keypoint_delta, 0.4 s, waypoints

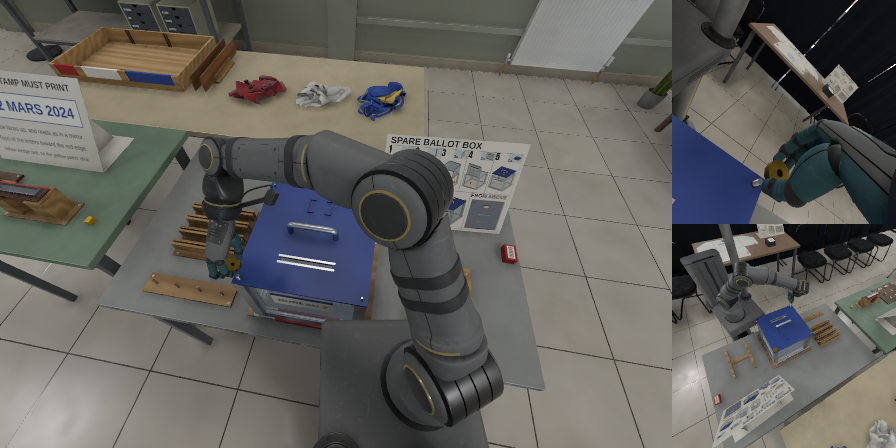R -203 512 246, 1 100 0, -32 0 -95, 20, tips 13 22 104, 18 54 105, 3 55 105. Base. Head 0 56. Camera 820, 0 83 56, 100 0 0

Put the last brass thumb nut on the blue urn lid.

R495521498493500486504500513t501523492i499485494m501492497 B500500500
